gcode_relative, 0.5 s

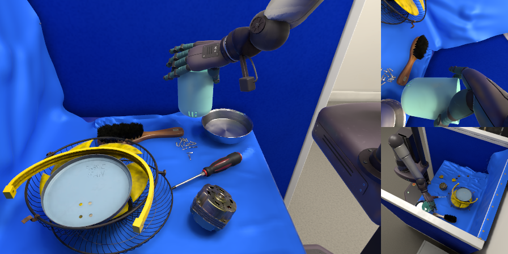R 308 413 174, 60 0 -80, 10 99 8, 96, tips 6 0 125, 24 129 111, 1 107 126, -15 127 112, -38 123 85. Camera -350 496 487, 82 -9 -57, -7 -100 5

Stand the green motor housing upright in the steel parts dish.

G91 G1 X-14.9 Y-65.9 Z-28.4 A1.7 B-4.6 C-12.6 S88.0
